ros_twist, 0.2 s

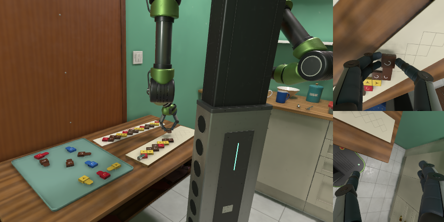R 203 -178 222, 56 0 -83, 72 -49 48, 126, tips 0 -75 146, 12 74 147, -12 74 147. L 370 81 65, 0 0 -100, -14 -99 0, 28, tips 0 23 145, 12 -23 146, -12 -22 147. Base. Camera -775 474 570, 90 -30 -31, -30 -95 5

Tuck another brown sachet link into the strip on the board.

right_twist: {linear: {x: -0.001, y: 0.003, z: -0.004}, angular: {x: 0.00, y: 0.00, z: 0.00}}
right_gripper: {position: 0.126}
right_thumb: {thumb_x: 0.000, thumb_y: 0.000, thumb_z: 0.000}
right_index: {index_x: 0.000, index_y: 0.000, index_z: 0.000}
right_middle: {middle_x: 0.000, middle_y: 0.000, middle_z: 0.000}
left_twist: {linear: {x: 0.001, y: 0.001, z: -0.003}, angular: {x: 0.00, y: 0.00, z: 0.00}}
left_gripper: {position: 0.014}
left_thumb: {thumb_x: 0.000, thumb_y: 0.000, thumb_z: 0.000}
left_index: {index_x: 0.000, index_y: 0.000, index_z: 0.000}
left_middle: {middle_x: 0.000, middle_y: 0.000, middle_z: 0.000}
cmd_vel: {linear: {x: 0.000, y: 0.000}, angular: {z: 0.00}}
